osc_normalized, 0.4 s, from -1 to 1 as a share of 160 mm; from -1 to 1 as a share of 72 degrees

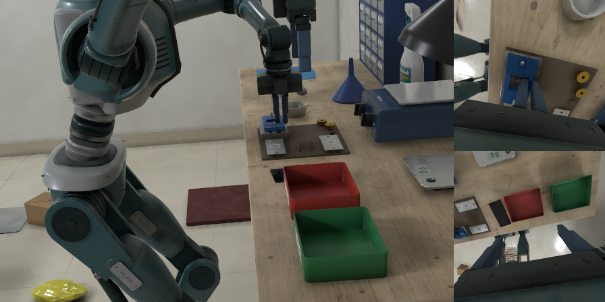R 411 -284 294, 0 0 -100, 0 -100 0, 110. L 398 147 45, 0 0 -100, 100 0 0, 8. Base. Camera 292 -1444 549, -2 94 -34, 100 0 -8

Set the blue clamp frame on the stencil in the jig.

[0.000, 0.000, 0.000, 0.000, 0.000, 0.000, -1.00, 0.001, 0.001, -0.015, 0.000, 0.000, 0.000, 0.90, 0.000, 0.000, 0.000]
